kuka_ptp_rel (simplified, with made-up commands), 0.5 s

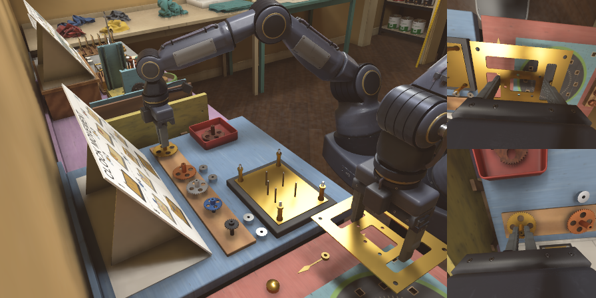R joints 0 50 -29 51 3 75 -19, 609 -374 46, 0 0 -100, -1 100 0, 11. L joints -44 22 -45 101 -5 63 4, 431 208 105, 0 0 -100, -1 100 0, 88. Torso joints 453. Base. Camera 835 442 553, -38 -74 -55, -87 48 -5

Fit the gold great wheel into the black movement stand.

R: PTP_REL {A1 -0.79, A2 -1.84, A3 -0.09, A4 -3.95, A5 -0.62, A6 5.82, A7 0.35}
R: GRIP(0.1)
L: GRIP(77.7)
